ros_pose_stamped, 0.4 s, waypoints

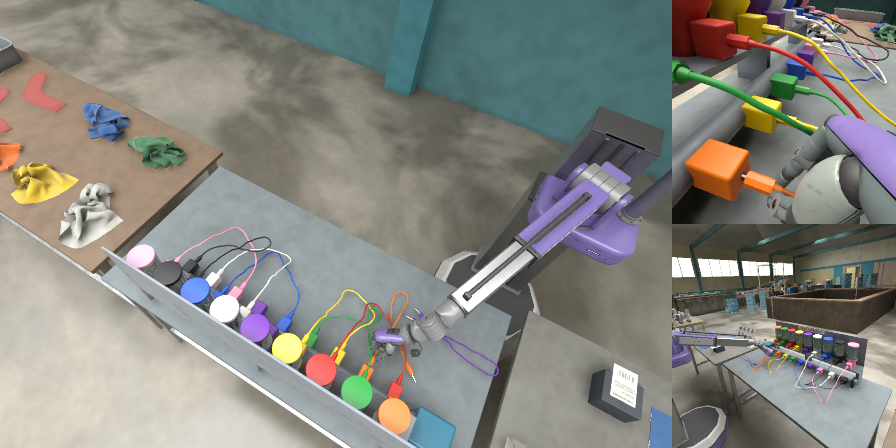R 839 -365 53, 54 2 -84, 4 -100 0, 0, tips 15 41 121, 16 58 121, 7 35 83, -8 30 74, -17 31 65. Base. Camera 1223 -360 1309, -50 -26 -83, -54 84 6
pose: {position: {x: 0.8389, y: -0.3649, z: 0.0526}, orientation: {x: -0.959, y: -0.022, z: -0.281, w: 0.004}}
gripper: {position: 0.0000}
thumb: {thumb_x: 0.0146, thumb_y: 0.0406, thumb_z: 0.1206}
index: {index_x: 0.0163, index_y: 0.0583, index_z: 0.1215}
middle: {middle_x: 0.0066, middle_y: 0.0352, middle_z: 0.0828}
ring: {ring_x: -0.0083, ring_y: 0.0300, ring_z: 0.0736}
little: {little_x: -0.0166, little_y: 0.0306, little_z: 0.0646}
base: {forward: 0.0000, left: 0.0000, turn_left: 0.000}

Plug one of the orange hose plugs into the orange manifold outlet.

pose: {position: {x: 0.8566, y: -0.3618, z: 0.0543}, orientation: {x: -0.959, y: -0.026, z: -0.283, w: 0.005}}
thumb: {thumb_x: 0.0197, thumb_y: 0.0701, thumb_z: 0.1034}
index: {index_x: 0.0232, index_y: 0.0247, index_z: 0.1046}
middle: {middle_x: 0.0065, middle_y: 0.0341, middle_z: 0.0783}
ring: {ring_x: -0.0082, ring_y: 0.0284, ring_z: 0.0674}
little: {little_x: -0.0154, little_y: 0.0299, little_z: 0.0589}
base: {forward: 0.0003, left: 0.0003, turn_left: 0.001}
